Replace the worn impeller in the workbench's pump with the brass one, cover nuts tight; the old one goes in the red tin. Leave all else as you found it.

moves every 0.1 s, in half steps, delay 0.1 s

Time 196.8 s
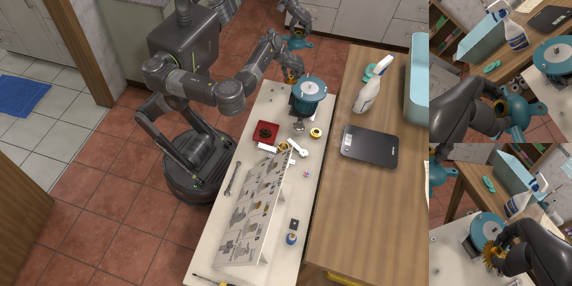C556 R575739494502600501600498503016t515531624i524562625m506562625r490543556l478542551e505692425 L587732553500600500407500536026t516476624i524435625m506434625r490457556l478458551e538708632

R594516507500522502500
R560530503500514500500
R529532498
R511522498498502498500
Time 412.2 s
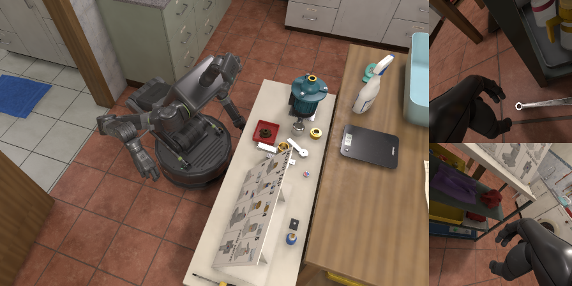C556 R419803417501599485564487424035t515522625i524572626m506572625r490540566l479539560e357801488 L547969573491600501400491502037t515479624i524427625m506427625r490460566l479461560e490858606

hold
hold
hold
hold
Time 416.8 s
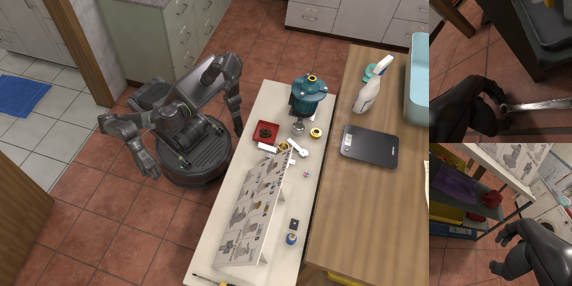C556 R419803418501599484564487424035t515522625i524572626m506572625r490540566l479539560e358801489 L551992572497600500400497501032t515477625i524431625m506430625r490460566l478461559e514868584

Li500497501
Li500496501m501497501
Li500495501
hold
Li500494501
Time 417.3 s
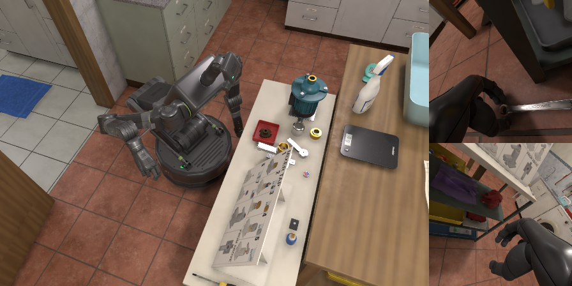C556 R419803418501599484564487424035t515522625i524572626m506572625r490540566l479539560e358801489 L551992572498600500400498502031t515477625i523431625m506430625r490460566l478461559e514869583

hold
L498502502i500493502m500496502
Lt500494500i500502501m500503501
Li500503501
L498502500t500494500i500505500m500505500
Lt500495500i500506500m500506500
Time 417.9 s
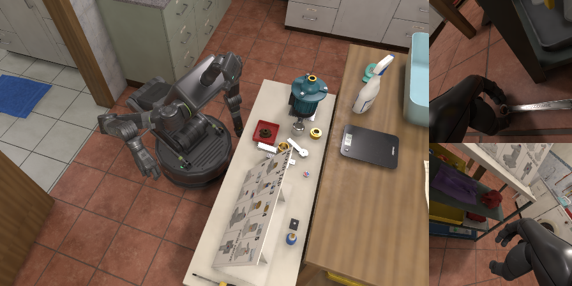C556 R419803418501599484564487424035t515522625i524572626m506572625r490540566l479539560e358801489 L551992572498600500400498501026t515473625i524433626m507431625r490460566l478461559e514868584

Lt500495500i500506500m500506500
Lt500495500i500508500m500506500
Lt500495500i500509499m500506500
Lt500495500i500510499m500506500
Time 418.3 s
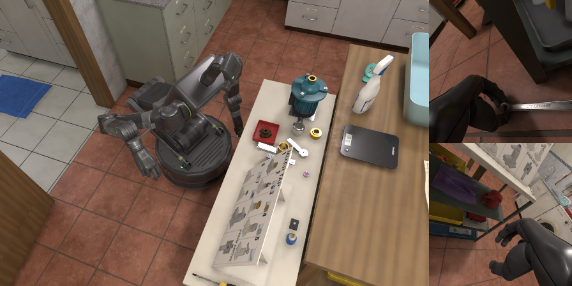C556 R419803418501599484564487424035t515522625i524572626m506572625r490540566l479539560e358801489 L552992572498600500400498501016t515467625i524435627m507438626r490460566l478461559e514868584

Lt500500499m500500499
Lt501489496i498510497m499504497r500500499
Lt502479492i497513495m499509496r500500497l501500497
Lt503473489i496517493m499512495
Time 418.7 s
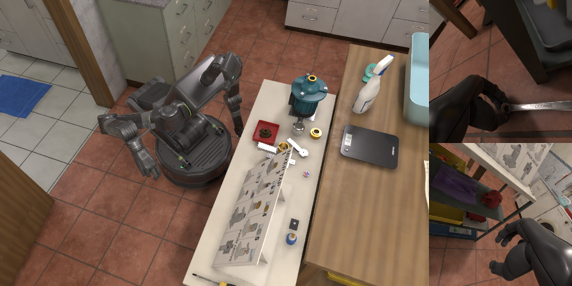C556 R419803418501599484564487424035t515522625i524572626m506572625r490540566l479539560e358801489 L552992572498600500400498501012t515466625i525438627m506441625r490460566l478461559e514868584

Li496518493r500500497
Lr500500497l501499498
Lt506479491r500500497l501499498
Lt505483493i497516494r500500497l500500498
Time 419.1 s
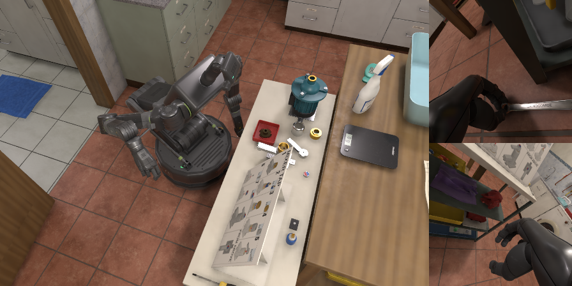C556 R419803418501599484564487424035t515522625i524572626m506572625r490540566l479539560e358801489 L552992572497600500400497501002t512458621i524439626m505443625r490460562l479460556e514868585

Lm500510495r500500497l500500498
hold
Lr500499498l500499498
hold
L492506499
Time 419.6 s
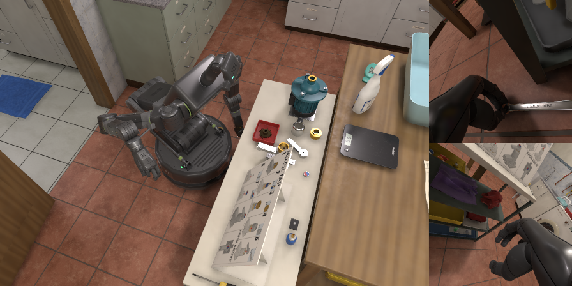C556 R419803418501599484564487424035t515522625i524572626m506572625r490540566l479539560e358801489 L552992572497600500400497501001t512457622i524439626m506443625r490460558l479459552e514868585

Lr500499499l500499499
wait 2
L492502499r499499499
L492500499
L492496499
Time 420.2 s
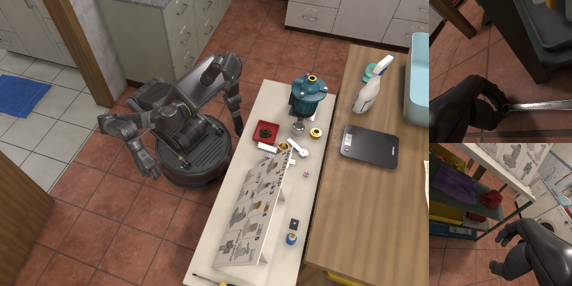C556 R419803418501599484564487424035t515522625i524572626m506572625r490540566l479539560e358801489 L552992572497600500400497501001t512457622i524439626m506443625r490458557l478458551e513868585

L492490499
L496486497
L500480498
L500478498
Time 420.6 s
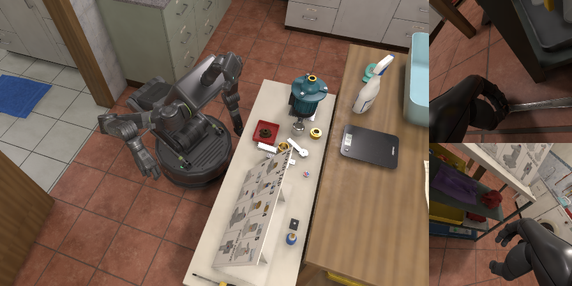C556 R420803418501599484564487424035t515522625i524572626m506572625r490540566l479539560e358801489 L551990572496600500400496501001t512459623i523442625m506446623r490458556l478458551e510868588

L500476502
L500478500
L502480502
L500488500
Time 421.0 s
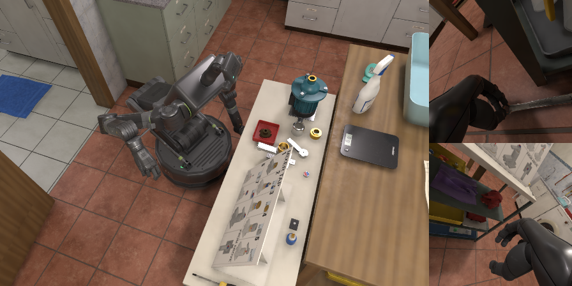C556 R420803418501599484564487424035t515522625i524572626m506572625r490540566l479539560e358801489 L551986572496600500400496501000t512460623i523442625m506448622r490458556l478458551e505866593

hold
hold
hold
L500500510
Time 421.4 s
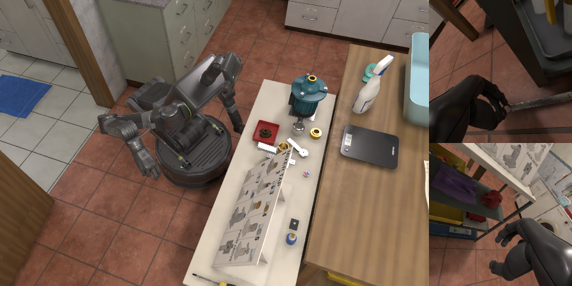C556 R420803418501599484564487424035t515522625i524572626m506572625r490540566l479539560e358801489 L551985572496600500400496501000t512460623i523442625m506448622r490458556l478458551e504865594

L503502521
L503502531
L503502531t505480491m500504498r500499499
L503502531
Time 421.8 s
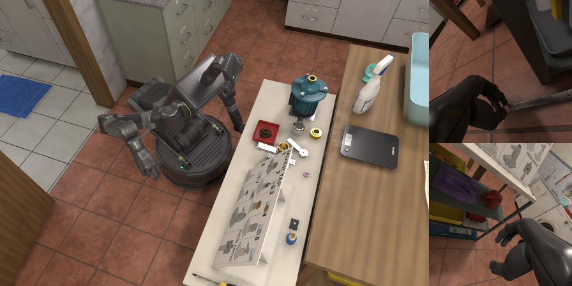C556 R420803418501599484564487424035t515522625i524572626m506572625r490540566l479539560e358801489 L551985575496600500400496501000t513460623i523442625m506448622r490458556l478458551e505865595

L503502531
L505502531
L505502531
L504504529
